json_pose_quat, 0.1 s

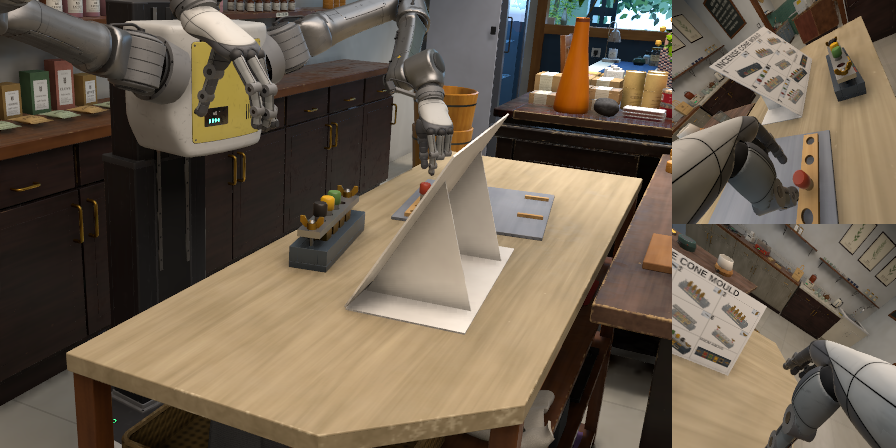R 561 -449 1145, 0 0 -100, 100 0 0, 104, tips 9 -10 133, 25 112 135, 6 113 135, -11 113 131. L 502 250 938, 0 0 -100, -75 66 0, 22, tips 14 -25 134, 16 -77 136, 6 -47 80, -11 -43 71. Base. Camera 1300 -1253 1337, -54 78 -31, 81 58 4
{"right": {"position": [0.561, -0.449, 1.145], "rotation": [0.000, -0.706, -0.708, 0.001], "gripper": 0.104, "thumb": [0.009, -0.010, 0.133], "index": [0.025, 0.112, 0.135], "middle": [0.006, 0.113, 0.135], "ring": [-0.011, 0.113, 0.131]}, "left": {"position": [0.502, 0.250, 0.938], "rotation": [0.000, 0.414, -0.910, 0.001], "gripper": 0.022, "thumb": [0.014, -0.025, 0.134], "index": [0.016, -0.077, 0.136], "middle": [0.006, -0.047, 0.080], "ring": [-0.011, -0.043, 0.071]}, "base": [0.000, 0.000, 0.000]}

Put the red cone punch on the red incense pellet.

{"right": {"position": [0.561, -0.450, 1.144], "middle": [0.007, 0.113, 0.135]}, "left": {"position": [0.502, 0.250, 0.928], "rotation": [0.001, 0.414, -0.910, 0.000], "gripper": 0.021, "index": [0.016, -0.076, 0.136]}}
